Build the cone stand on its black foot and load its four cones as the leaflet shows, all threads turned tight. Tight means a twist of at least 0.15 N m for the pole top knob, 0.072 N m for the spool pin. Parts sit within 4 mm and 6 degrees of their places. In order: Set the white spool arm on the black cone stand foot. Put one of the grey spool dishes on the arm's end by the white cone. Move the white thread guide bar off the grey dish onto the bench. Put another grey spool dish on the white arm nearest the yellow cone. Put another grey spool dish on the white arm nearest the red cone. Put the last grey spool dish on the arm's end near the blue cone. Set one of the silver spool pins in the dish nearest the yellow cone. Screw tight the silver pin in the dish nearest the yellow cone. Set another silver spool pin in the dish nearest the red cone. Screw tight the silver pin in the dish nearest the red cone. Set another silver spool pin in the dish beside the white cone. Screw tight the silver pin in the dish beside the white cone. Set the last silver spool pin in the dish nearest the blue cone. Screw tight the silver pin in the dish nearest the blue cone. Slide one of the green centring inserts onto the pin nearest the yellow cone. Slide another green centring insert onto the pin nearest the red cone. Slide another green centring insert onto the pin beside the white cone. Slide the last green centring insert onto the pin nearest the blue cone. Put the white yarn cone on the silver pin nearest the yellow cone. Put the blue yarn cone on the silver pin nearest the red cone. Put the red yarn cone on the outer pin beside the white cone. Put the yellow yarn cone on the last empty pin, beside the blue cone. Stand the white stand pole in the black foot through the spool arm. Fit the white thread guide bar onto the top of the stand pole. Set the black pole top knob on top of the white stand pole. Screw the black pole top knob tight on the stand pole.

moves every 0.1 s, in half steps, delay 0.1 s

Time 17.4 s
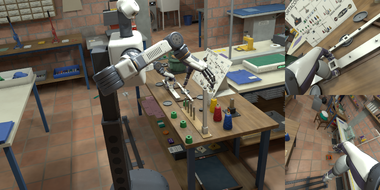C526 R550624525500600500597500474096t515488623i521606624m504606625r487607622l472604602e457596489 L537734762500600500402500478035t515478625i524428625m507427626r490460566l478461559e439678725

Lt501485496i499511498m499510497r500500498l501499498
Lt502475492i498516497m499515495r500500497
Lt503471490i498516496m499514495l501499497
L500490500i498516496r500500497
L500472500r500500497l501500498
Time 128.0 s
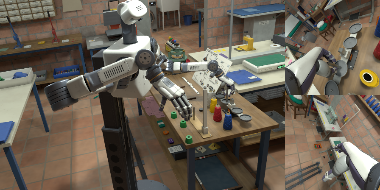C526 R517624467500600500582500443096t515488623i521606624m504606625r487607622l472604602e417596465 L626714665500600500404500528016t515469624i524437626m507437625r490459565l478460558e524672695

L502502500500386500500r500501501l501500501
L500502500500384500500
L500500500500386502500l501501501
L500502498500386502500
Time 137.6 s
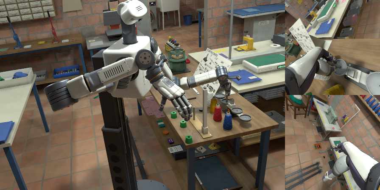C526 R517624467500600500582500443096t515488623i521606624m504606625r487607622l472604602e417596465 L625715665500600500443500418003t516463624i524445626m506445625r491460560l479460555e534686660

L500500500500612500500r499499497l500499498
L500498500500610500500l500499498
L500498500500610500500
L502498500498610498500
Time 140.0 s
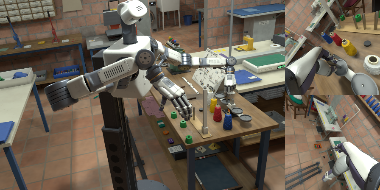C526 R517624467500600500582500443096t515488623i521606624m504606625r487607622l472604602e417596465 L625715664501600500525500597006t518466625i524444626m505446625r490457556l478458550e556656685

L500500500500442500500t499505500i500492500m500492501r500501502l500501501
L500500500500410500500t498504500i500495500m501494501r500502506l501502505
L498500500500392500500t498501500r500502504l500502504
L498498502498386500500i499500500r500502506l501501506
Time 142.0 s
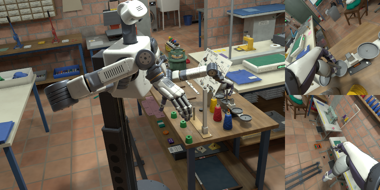C526 R517624466500600500582500443096t515488623i521606624m504606625r487607622l472604602e417597465 L625714664501600500402500481015t515468625i523438626m506438625r490460566l479461560e523681684

hold
hold
L500500500500504500500t500497500i500503500m500503500
L500500500500506500500t500494500i500506500m500505500
L500502502500508500500i500506500m500505500
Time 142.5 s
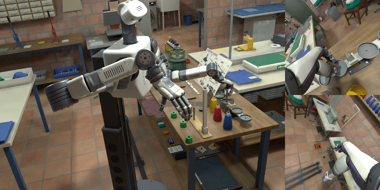C526 R517624467500600500582500443096t515488623i521606624m504606625r487607622l472604602e417597465 L625715664500600500402500482014t515468625i523438626m506439625r490460566l479461560e523681684

L500502502500508500500t500494500i500506500m500505500
L500502502500510500500t500499499i500507499m500500499
L500502502500510500500t500497499i500503499m500502499
L500502502500516500500t500489496i499504498m500505497r500500499l500500499
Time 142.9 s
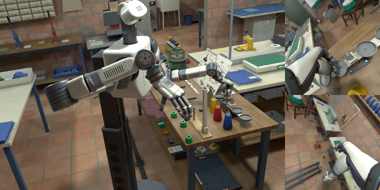C526 R517624467500600500582500443096t515488623i521606624m504606625r487607622l472604602e417597465 L625715665501600500401501488006t516465625i524445626m506442626r490460566l479461560e522679686

L500500500500528500500t501482494i498506497m500508497r500500497l501500497
L498500500500560500500t501482494
L498500500500588500500i498507497m499508496r500500497
L500502502500606500500t500485494r500500497l501500497e531436557
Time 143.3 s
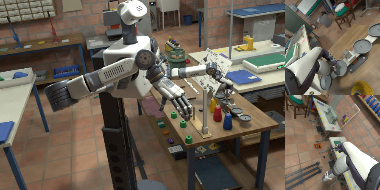C526 R517624466500600500582500443096t515488623i521606624m504606625r487607622l472604602e417597465 L625715665500600500401500516003t517462624i524445625m506443625r490460564l479461557e523673695

L502502500500610500500t498483494i498509497m499509496
L502500500500612500500t497482493i498511496m500509496r500500497
L500500500498612500500t496480492i498512495m500509496r500500497l500500498
L500500498498612500500t495481492l500500498
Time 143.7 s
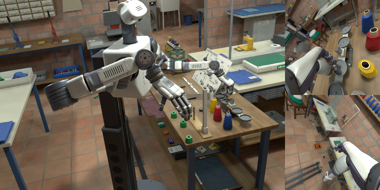C526 R517624467500600500582500443096t515488623i521606624m504606625r487607622l472604602e417596465 L625715665500600501438499578001t521460624i524444626m505445624r490460560l479461554e534663698

L500500498500612500500t492485494i497511496m501506498r500499497
L499500496500614500500t490486494i497511496l500499498
L499498496500606500500t494484493m501505497l500499499
L500496498500572500500t493483493i497513495r499499499
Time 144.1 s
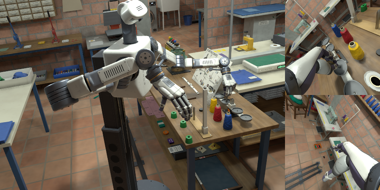C526 R517624467500600500582500443096t515488623i521606624m504606625r487607622l472604602e417596465 L625715665500600500507500600000t525458623i524443626m506450624r491459557l479460552e553657687

Lm500502498l500499499
Lt490485494m500501499r499499499
Lt491491497i498510497r500499499l500499499
L500500500r500498499
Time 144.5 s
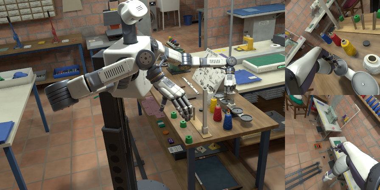C526 R517624467500600500582500443096t515488623i521606624m504606625r487607622l472604602e417596465 L625715665500600500529500596000t526456623i523443626m505451623r490459556l478459551e557655684

Lm500500499l500499500
Lt495491496
L500500500500496500500t494497498i499506497m501497500r500501502l500501501
L500500500500492500500t492506501i500498499m501491502r500501504l501502505
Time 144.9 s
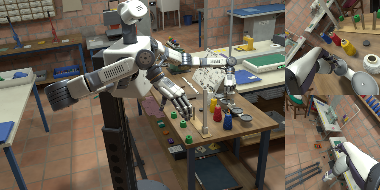C526 R517624467500600500582500443096t515488623i521606624m504606625r487607622l472604602e417596465 L625715665500600500529500596000t526456623i524443626m505451622r490457556l478458551e557655684

L500500500500484500500t492512502i500493500m501487503r500502509l501503506
L500500498500470500500t491513502i500495499m501486503l501501507
L498500498500440500500t490510501i499497499m501489503r500501505
L498500500500412498500t494504500i500500499m500497501r500500502l500500502
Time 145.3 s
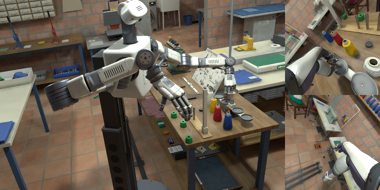C526 R517624467500600500582500443096t515488623i521606624m504606625r487607622l472604602e417596465 L625715665500600500514500599015t519468624i524438625m506438625r490459564l479461558e551658688

L498500502500396498500t497500500m500501500l500500501
L500498500500392498500r500500501
L500498500498392500500e415526536
L500500498498392500500t501499500
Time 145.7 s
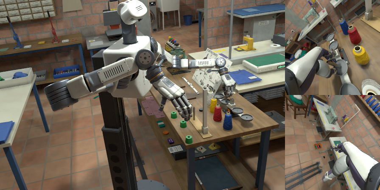C526 R517624467500600500582500443096t515488623i521606624m504606625r487607622l472604602e417596465 L625715665500600501448500586016t514469624i524438625m507437625r490459566l478461559e533664698

L500500498498394500500
L500500498500404498500e455536488
L502498500500436498500
hold
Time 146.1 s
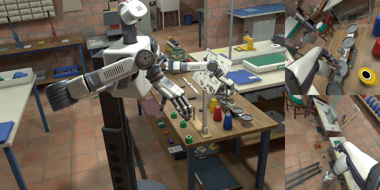C526 R517624467500600500582500443096t515488623i521606624m504606625r487607622l472604602e417596465 L625715665501600500406501535016t515469624i524438625m507438625r490459566l478461559e524670698

L502500502500494500500
hold
hold
hold
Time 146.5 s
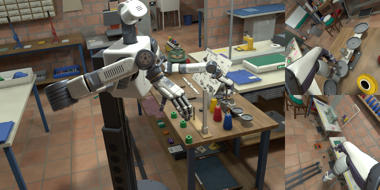C526 R517624467500600500582500443096t515488623i521606624m504606625r487607622l472604602e417596465 L625715665501600500404501529016t515469624i524438625m507438625r490459566l478461559e524670697

L500500498500504500500t500495500i500504500m500505500
L498502498500506500500
L498502500500508500500t500497500m500505500
L498502500500508500500t500501500i500504501m500505500
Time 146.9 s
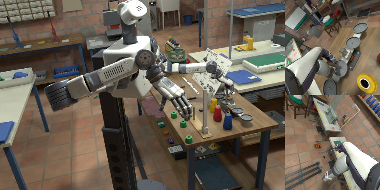C526 R517624467500600500582500443096t515488623i521606624m504606625r487607622l472604602e417596465 L625715665501600500405501532009t515466625i524441625m507442625r490459566l478461559e524670698

L498500500500510500500m500501500
L498500498500510500500i500505500
L498500500500516500500t500498499i500506499m500501499
L500502500500528500500t501491497i499504498m499505498r500500499
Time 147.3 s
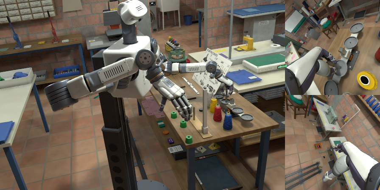C526 R517624467500600500582500443096t515488623i521606624m504606625r487607622l472604602e417596465 L625715664501600500408501539008t515467625i524445626m507443625r490459566l478461559e524668699

L500500500500556500500t501486496i498505497m499507497r500500497l501500497
L500500502500582500500t501485496i498506497m499507497
L500500502500598500500t501485495m500507497r500500497
L502500500500604500500t500485495i498509497m500508497r500500497l501500498
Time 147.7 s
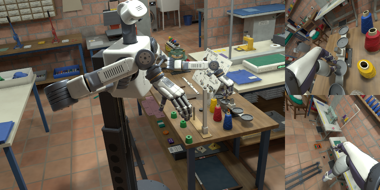C526 R517624467500600500582500443096t515488623i521606624m504606625r487607622l472604602e417596465 L625715665500600500430500571003t516464624i524445625m506445625r490459563l479461557e529664701

L500500498500606500500t498488496i498509497m500506497l501500498
L500500498500604500500t496488496r500500497l500500498
L500500498500604500500t494488496m500503498r500500497l500500498
L500498498500598500500t492488495i497510496l500500498
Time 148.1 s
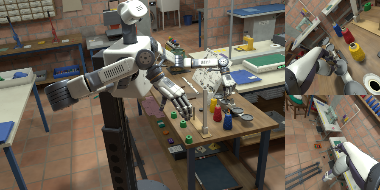C526 R517624467500600500582500443096t515488623i521606624m504606625r487607622l472604602e417596465 L625716665500600499500501600000t521462624i525445626m505449623r490460560l479461554e549658691

L500496498500566500500t491486494i496511495m500503498r500499497l500499498
Lt490485494i496513495l500499498
L498498498502506500500t490484493i497513494
Lt489485493i497514494r499499499l500499499
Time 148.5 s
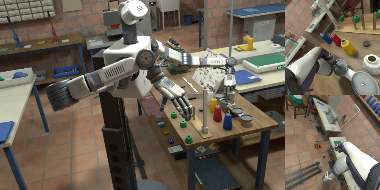C526 R517624467500600500582500443096t515488623i521606624m504606625r487607622l472604602e417596465 L625715665500600499529501596000t522461623i524444626m505450623r490459557l479460552e557655685

Lt488485493
Lt494493498i498506498m500501500r500499500
Lt500500501i500499500m500500501r501501500l500501500
Lt500502500i500497500m500497500
Lt499504500i500496500m500495500
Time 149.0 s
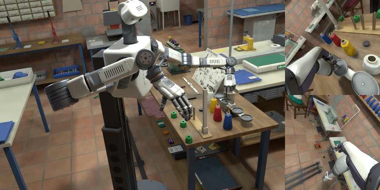C526 R517624467500600500582500443096t515488623i521606624m504606625r487607622l472604602e417596465 L625715665500600499529501596000t523462624i524443626m505451623r491459557l478459551e557655684

Lt497511500i500490500m500489500r500501502l500500502
Lt494513500i499489500m501485501r499501504l501500503
Lt493512500i499493500m501485502l501501503
Lt495503501m501492502r500500506l501501505
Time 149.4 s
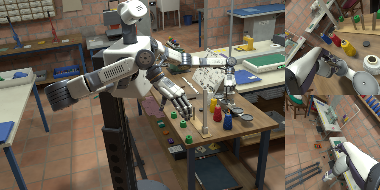C526 R517624466500600500582500443096t515488623i521606624m504606625r487607622l472604602e417596465 L625715664500600499529501596022t519473624i524433626m505438624r490460559l478460554e557655685

hold
Ll500500503
Lr500500502l500500502
hold
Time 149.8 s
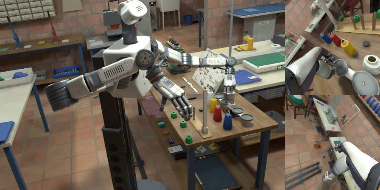C526 R517624467500600500582500443096t515488623i521606624m504606625r487607622l472604602e417596465 L625715665500600500529500596026t515474625i523432626m506433625r491460565l479461559e557655685

L498488500
L500468500l500500501
L496444501500498500500
L487428498500494500500
L469434498500484500500
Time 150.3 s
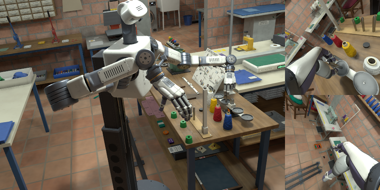C526 R517624467500600500582500443096t515488623i521606624m504606625r487607622l472604602e417596465 L624708665500600500528500596026t515474625i523432626m506433625r491460565l479461560e554654689

L448464495500472500500
L434490496500462500500
L428500495498460500500
L428500493498460500500
